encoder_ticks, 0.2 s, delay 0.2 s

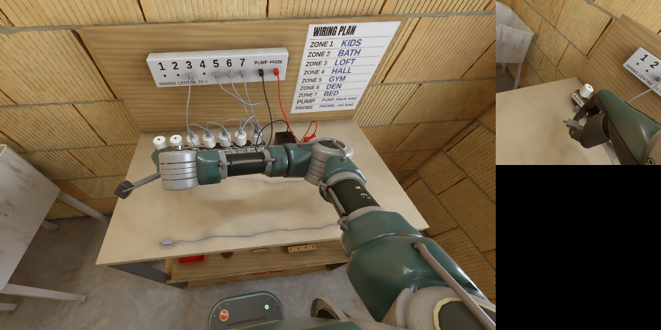R joints 67 15 -82 114 26 -79 73, 474 173 125, 14 17 -97, 89 40 20, 4, tips 15 31 124, 16 56 126, 7 45 64, -10 42 58, -22 41 52. Torso joints 749. Base. Head -9 52. Camera 128 -13 583, 60 -9 -79, -15 -99 0
2813,2214,1114,3341,2344,1149,2879,4,15,31,124,16,56,126,7,45,64,-10,42,58,-22,41,52,749,0,0,2048,1949,2641

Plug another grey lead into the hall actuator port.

2918,2168,1068,3298,2368,1145,2742,0,16,38,123,17,50,124,7,45,64,-10,42,57,-21,41,52,749,0,0,2048,1948,2641
